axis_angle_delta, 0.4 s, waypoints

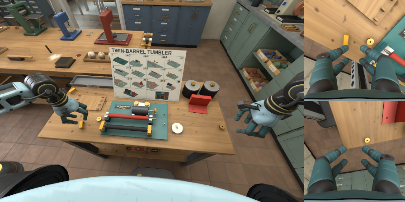R 325 -341 175, 0 0 -100, 98 -21 0, 35, tips 19 -26 131, 19 26 131, -19 26 131, -19 -26 131. L 345 376 101, 0 -1 -100, 53 -85 1, 25, tips 18 20 131, 19 -21 131, -19 -21 131, -19 21 131. Base. Camera 124 6 582, 58 4 -81, 8 -100 0

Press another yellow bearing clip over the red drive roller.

right position: 0.0 0.0 0.0; gripper: 3.5; thumb: 0.0 0.0 0.0; index: 0.0 0.0 0.0; middle: 0.0 0.0 0.0; ring: 0.0 0.0 0.0
left position: -0.7 3.1 -2.5; rotation: 0.05 0.01 -1.00 9.7; gripper: 2.6; index: 0.0 0.1 0.0; middle: 0.0 -0.1 0.0; ring: 0.0 -0.1 0.0
base: 0.0 0.0 0.0
